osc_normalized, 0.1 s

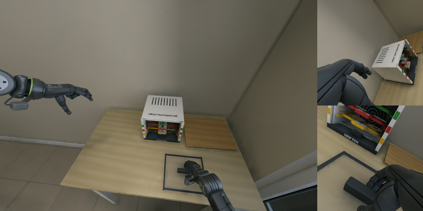R 357 -165 21, 4 26 -97, 99 -14 0, 38, tips 13 14 105, 18 64 105, 3 64 105, -10 65 102, -23 67 92. L 482 297 422, 14 -15 -98, -68 70 -21, 77, tips 13 6 104, 20 -84 105, 5 -84 105, -8 -33 55, -18 -33 50. Base. Camera 135 -1 718, 74 -3 -67, -4 -100 0

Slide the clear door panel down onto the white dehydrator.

[0.000, 0.000, 0.000, 0.000, 0.000, 0.000, 0.31, 0.000, 0.007, 0.000, 0.000, -0.008, 0.000, 0.000, -0.008, 0.000, 0.000, -0.007, 0.000, 0.000, -0.009, 0.000, 0.000, 0.000, 0.000, 0.000, 0.000, 0.000, -0.90, 0.000, 0.000, 0.000, 0.000, 0.000, 0.000, 0.000, 0.000, 0.000, 0.000, 0.000, 0.000, 0.000, 0.000, 0.000, 0.000, 0.000, 0.000]
